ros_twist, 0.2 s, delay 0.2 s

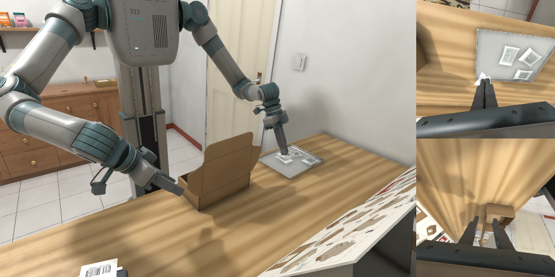R 626 -160 153, -4 67 -74, -100 -6 0, 40. L 595 365 96, 42 11 -90, -28 96 -1, 2. Base. Camera 1107 -373 567, -74 50 -45, 55 83 2

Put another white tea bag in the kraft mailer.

right_twist: {linear: {x: 0.000, y: 0.000, z: 0.000}, angular: {x: 0.00, y: 0.00, z: 0.00}}
right_gripper: {position: 0.040}
left_twist: {linear: {x: 0.004, y: -0.002, z: -0.001}, angular: {x: 0.00, y: 0.00, z: 0.00}}
left_gripper: {position: 0.003}
cmd_vel: {linear: {x: 0.000, y: 0.000}, angular: {z: 0.00}}
